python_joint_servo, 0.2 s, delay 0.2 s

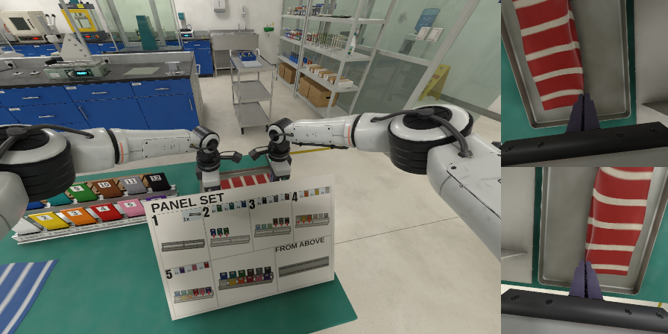R joints 92 13 -121 56 -70 66 -58, 594 -133 33, 2 1 -100, 99 12 2, 2. L joints 91 10 -116 61 -78 68 -35, 568 81 34, 3 1 -100, -99 -11 -3, 2. Torso joints 396. Base. Head -5 42. Camera 153 -7 552, 74 -7 -67, -9 -100 0
right.servo_j([1.614, 0.220, -2.110, 0.970, -1.225, 1.144, -1.020])
right.gripper.move(0.002)
left.servo_j([1.589, 0.170, -2.017, 1.061, -1.354, 1.184, -0.606])
left.gripper.move(0.002)
torso.move(0.396)
base.move(0.000, 0.000, 0.000)
head.move(-0.088, 0.732)

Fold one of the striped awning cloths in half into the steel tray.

right.servo_j([1.627, 0.240, -2.117, 1.025, -1.234, 1.131, -0.990])
right.gripper.move(0.030)
left.servo_j([1.597, 0.182, -2.021, 1.104, -1.361, 1.177, -0.576])
left.gripper.move(0.030)
head.move(-0.087, 0.732)
